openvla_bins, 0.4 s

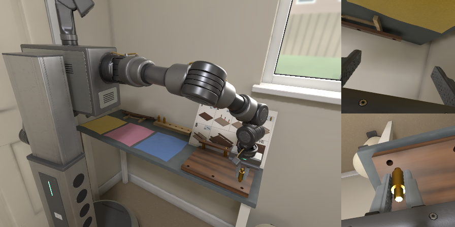R 288 253 722, 3 88 47, -85 -22 47, 18. L -488 -41 1303, 42 20 88, -88 -15 45, 110. Base. Camera 576, 3 -93 -37

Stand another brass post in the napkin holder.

132 140 126 127 129 129 1 128 128 128 128 128 128 255 128 128 128
